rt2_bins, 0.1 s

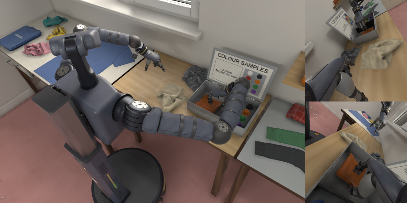R 522 -370 55, 0 0 -100, 5 100 0, 43, tips 15 18 124, 24 76 126, 6 76 125, -10 41 66, -21 39 59. L 525 59 122, -1 0 -100, -47 88 0, 72, tips 15 12 123, 15 -106 124, 6 -43 74, -10 -40 66, -21 -39 59. Base. Camera -259 -649 1006, 47 47 -75, 61 -79 -11

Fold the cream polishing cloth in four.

0 128 130 135 128 128 128 129 128 126 128 128 130 128 128 130 128 128 128 128 128 128 128 128 128 128 128 128 128 64 128 128 128 128 128 128 128 128 128 128 128 128 128 128 128 128 128 128
